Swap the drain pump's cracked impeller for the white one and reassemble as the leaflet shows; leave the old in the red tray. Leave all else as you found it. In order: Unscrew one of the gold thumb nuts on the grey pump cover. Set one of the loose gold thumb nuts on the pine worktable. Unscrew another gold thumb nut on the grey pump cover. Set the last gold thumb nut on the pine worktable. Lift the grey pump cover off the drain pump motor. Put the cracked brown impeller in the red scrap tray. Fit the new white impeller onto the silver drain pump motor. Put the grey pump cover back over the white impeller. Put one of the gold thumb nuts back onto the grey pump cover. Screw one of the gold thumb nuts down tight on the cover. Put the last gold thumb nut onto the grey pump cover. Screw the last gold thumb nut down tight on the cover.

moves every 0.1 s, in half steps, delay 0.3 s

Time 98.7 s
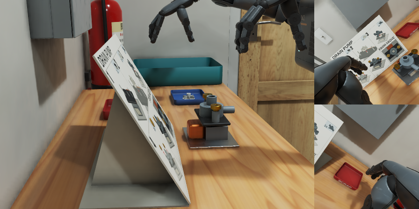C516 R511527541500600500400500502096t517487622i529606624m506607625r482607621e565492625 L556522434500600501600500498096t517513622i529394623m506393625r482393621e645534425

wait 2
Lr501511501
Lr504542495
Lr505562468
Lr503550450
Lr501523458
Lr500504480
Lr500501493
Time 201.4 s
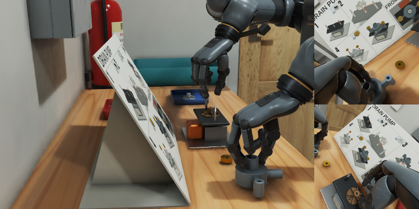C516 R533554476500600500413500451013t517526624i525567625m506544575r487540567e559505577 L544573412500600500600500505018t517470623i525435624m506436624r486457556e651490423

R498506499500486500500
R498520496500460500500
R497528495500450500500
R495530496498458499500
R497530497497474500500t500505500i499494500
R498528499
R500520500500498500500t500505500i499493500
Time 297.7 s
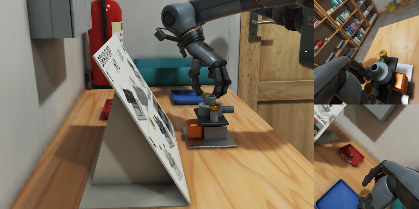C516 R527542572500600500402500481013t517526624i525567625m506544575r487540566e589498658 L532559488500600500420500559036t517480623i526428625m506427625r487459562e587491460

L503496500500386497500r500500501
L501496498500380497500e515500476
L504496498501380498500
L504494501501380498500e542488442
L504496501501380498500
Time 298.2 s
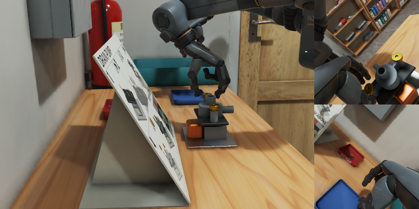C516 R527542572500600500402500481013t517526624i525567625m506544575r487540566e589498658 L533559488500600500400500508036t517480623i526427625m506428624r487460566e587493460

L502498501501380498500e570492423
L502498501501380498500e587498418
L503498503500380500500
L503498503500382500500
L500498503502386501500e583456467
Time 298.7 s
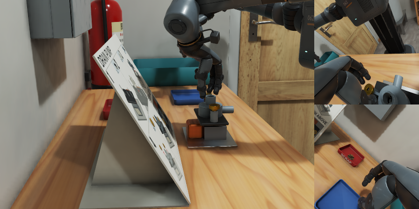C516 R527542572500600500402500481013t517526624i525567625m506544575r487540566e589497658 L533559488500600499449499414036t517480623i526427625m506428624r487460567e599490444

L499500504502402501500
L499500504502422501500
R499502502 L498502506502434501500e529456508
R500500500 L497500503500436503500
L500498503499440502500e517462514
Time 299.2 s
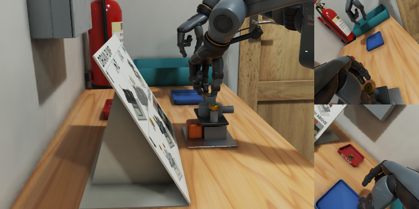C516 R527542572500600500402500481013t517526624i525567625m506544575r487540566e589497658 L533558488501600499548498412036t517480623i526427625m506428624r487460567e620483432

L502498504499442502500e513492500
L502502501499442502500e509520486
L498502499502442501500e505536478
L497500497502424501500e487540484
L497500500500400500500
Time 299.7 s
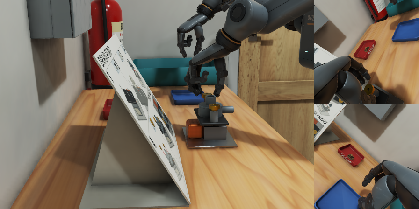C516 R527542572500600500402500481013t517526624i525567625m506544575r487540566e589497658 L533558489501600499588499453036t517480623i526427625m506428624r487460567e625474435

L495498503499386502500
L495498503499382502500
L497500503500382500500e413482569
L499502502500380497500
L499502502500380497500e419490584
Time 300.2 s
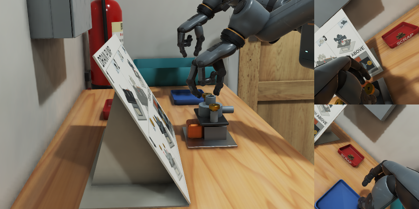C516 R527542572500600500402500481013t517526624i525567625m506544575r487540566e589497658 L533558489501600500595499530036t517480623i526427625m506428624r487460567e618480435

L502506501500382497500t500499500i500501500m500501500e428494586
L506506499498380496500t500493500i499505500m500504500
L507508498499382494500t500490500m500498501e450502578
L503506500501416496500t500496500i499506500e468492564
L500500503500462500500t500497500i499506500
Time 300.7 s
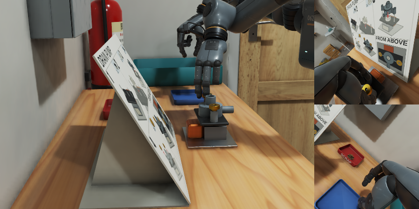C516 R527542572500600500402500481013t517526624i525567625m506544575r487540566e589497658 L531558489499600501517499599034t517479623i526427625m506431624r487460567e597477454

L500498503500492500500t500500499i500501500m500501500
L502498501t500494499i500502499m500505499r500500499
R500500500 L500500503t501488497i500506498m500508498r500500497
Lt501486496i499508498m500507498
R500500503 L500500503500518500500t501493498i500505499m500503499r500500497
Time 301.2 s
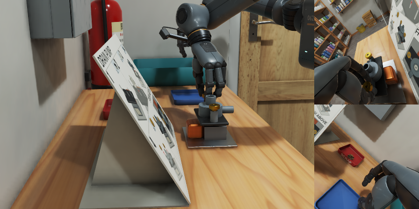C516 R527542572500600500402500481013t517526624i525567625m506544575r487540566e589497658 L532559488500600500457500590024t517472623i525434625m506429625r487460567e590477466

L499498502500564500500t501492498i500506498m500504499r500500497e523480478
L499498502500602503500t501491497i499508497m500505498r500500497
L499498502500618503500t501488497m500507498r500500497e555474442
L499498502500620503500t502486495i499508498m500508497r500500497
L497498500500618503500t501488496i499507498m500505498e570494423
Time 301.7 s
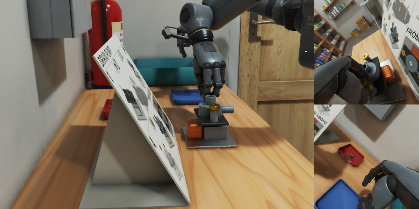C516 R527542572500600500402500481013t517526624i525567625m506544575r487540566e589497659 L531560489501600500477500597018t517468622i525434625m506432624r487460562e592475464

L498498499500618503500t502486495m500507497r500499498
L498498499500620503500t502485495e584516421
R500500497 L501496496502616501500t502483495i499507499m500508498r500499499
L501496496500610500500m500507498r500499499
L498498496502602501500e555508467
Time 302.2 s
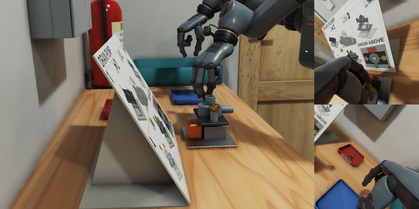C516 R527542572500600500402500481013t517526624i525567625m506544575r487540566e589497659 L532560490501600500576499564017t517469623i525437624m506434624r487459558e609473445

L498498496502584501500
L498498496502568501500
L497498497500560500500
L497498497500558500500e495510496
L498498499501560498500e491540482
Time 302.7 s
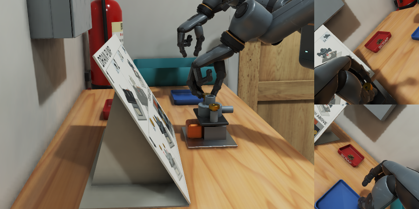C516 R527542572500600500402500481013t517526624i525567625m506544575r487540566e589497658 L534560490501600500596499473017t517469623i525437625m506434624r487458557e625476434

L500498497501562498500e485558477
L500498497501566498500e480564481
L501496498501574498500e465568489
L501496498501592498500
L501496498503608497500
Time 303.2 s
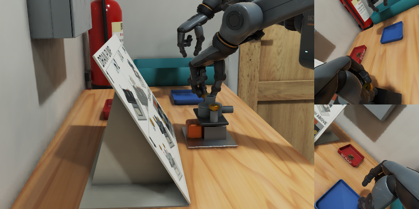C516 R527542572500600500402500481013t517526624i525567625m506544575r487540566e589497658 L533560489500600499567499426017t518469623i525436625m506434624r487458557e623482431

L503496500503618497500
L503496500503620497500e409534558
R502500501 L503498500501620498500t499487495i500507497r500499499
L499498502500620500500t498486495i500506498m500509497e420514577
L497498503500620500500i500503499m500510496e431502578
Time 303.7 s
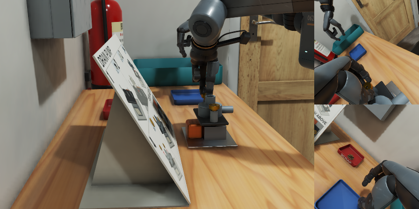C516 R527542572500600500402500481013t517526624i525567625m506544575r487540566e589497658 L533560488500600499485499401017t519468623i525436625m506433624r487458557e608497434

R499500504 L497498507500620500500t496488496i500501500e442494574
L494498513500622500500t498488496i500503499m500509497e458474571
L495498516499622502500t497490497r500500501e471456561
R502500504 L497496516499620502500t496501500i500497501m500502500r500501503e487454541
L499498514499606502500t494515503i501488502m500494501r500502507e498468519
